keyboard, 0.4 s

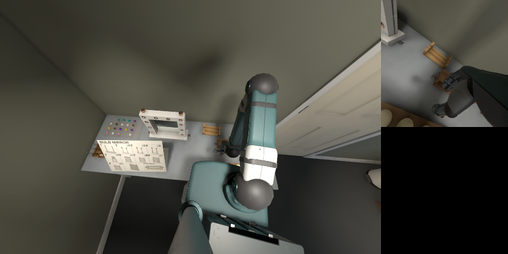R 221 891 277, -10 97 -20, 25 22 94, 45, tips 15 17 124, 21 77 125, 4 77 125. Base. Head 12 62. Camera 1028, 0 88 47, 100 0 0

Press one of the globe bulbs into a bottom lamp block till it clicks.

> d72 f25 s44 i8 e9 l9 x1
